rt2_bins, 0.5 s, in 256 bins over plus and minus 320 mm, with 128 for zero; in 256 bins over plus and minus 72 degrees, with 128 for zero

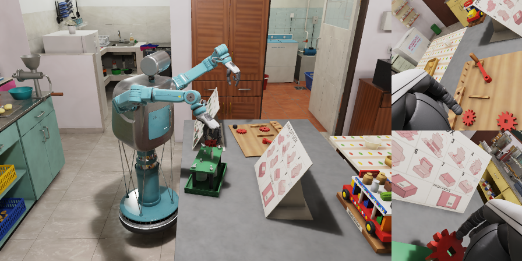R 721 -260 215, 0 1 -100, 99 -11 0, 31, tips 15 15 124, 15 78 125, 7 45 63. L 489 333 316, 0 0 -100, -100 0 0, 15, tips 15 -25 124, 15 -68 125, 6 -44 74. Base. Camera 1433 -1360 854, -54 74 -41, 81 59 -1

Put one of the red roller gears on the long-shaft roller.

0 128 128 124 128 128 128 213 128 128 128 128 128 128 128 128 128 128 128 128 128 128 128 214 128 128 128 128 128 128 128 128 128 128 128 128
